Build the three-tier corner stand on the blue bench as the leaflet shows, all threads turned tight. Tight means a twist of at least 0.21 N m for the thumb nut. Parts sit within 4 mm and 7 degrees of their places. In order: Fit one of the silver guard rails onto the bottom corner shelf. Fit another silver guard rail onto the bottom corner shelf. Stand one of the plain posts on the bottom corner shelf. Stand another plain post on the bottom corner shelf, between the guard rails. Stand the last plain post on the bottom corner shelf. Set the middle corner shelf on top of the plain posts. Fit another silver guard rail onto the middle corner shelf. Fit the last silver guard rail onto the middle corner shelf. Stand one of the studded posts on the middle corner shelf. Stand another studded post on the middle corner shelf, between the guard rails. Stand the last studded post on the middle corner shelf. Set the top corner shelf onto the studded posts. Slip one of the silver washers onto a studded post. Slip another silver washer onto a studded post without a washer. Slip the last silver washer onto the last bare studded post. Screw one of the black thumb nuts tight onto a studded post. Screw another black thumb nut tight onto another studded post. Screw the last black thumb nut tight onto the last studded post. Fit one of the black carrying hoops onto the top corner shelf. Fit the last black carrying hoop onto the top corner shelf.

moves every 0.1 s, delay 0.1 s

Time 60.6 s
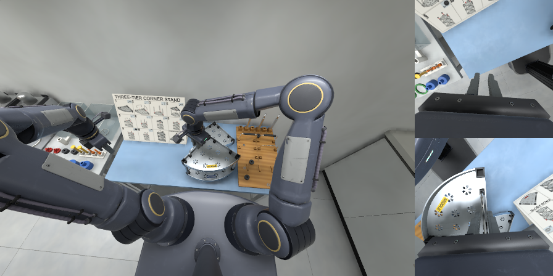C557 R489645332500600500423500564023e557553309 L390641324500600500582500443019e421535269

R501496499
R501482499
R503467499500501500500
R511461500500503500500 L501499499
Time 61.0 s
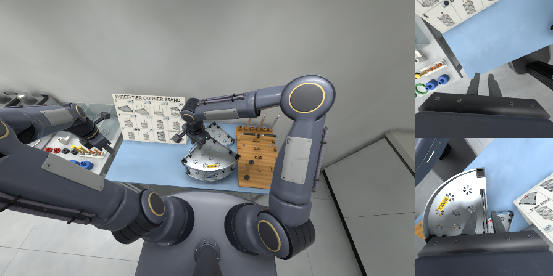C557 R489643332500600500423500564032e557552308 L390641324500600500582500443019e421535269

R522466503500506500500
R538482506500509500500e528491484
R551498508500513500500e534494484
R557512510500514500500
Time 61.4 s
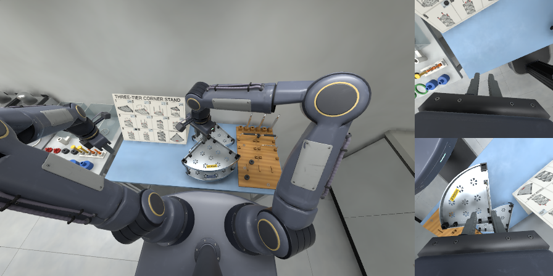C557 R498629334500600500428500570032e566547301 L390641324500600500582500443019e421535269

R558519510500515499500
R557522510500515499500
R557522510500514500500
R556521510500514500500
